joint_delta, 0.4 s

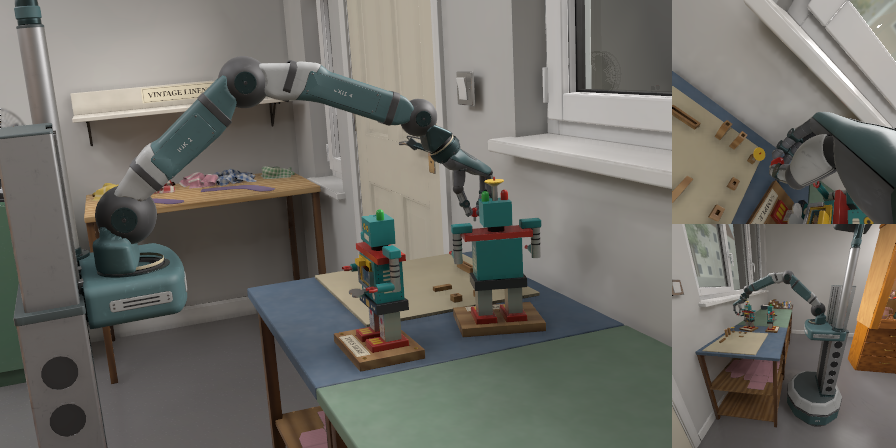R joints 9 41 71 30 0, 762 -100 204, 1 0 -100, 99 -16 1, 5, tips 15 36 124, 24 57 125, 6 56 125. Torso joints 558. Base. Camera -36 -1516 557, 32 92 -22, 94 -34 -8

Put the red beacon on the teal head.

R535366634498502495t501514495i498492497m499494497 B500500500
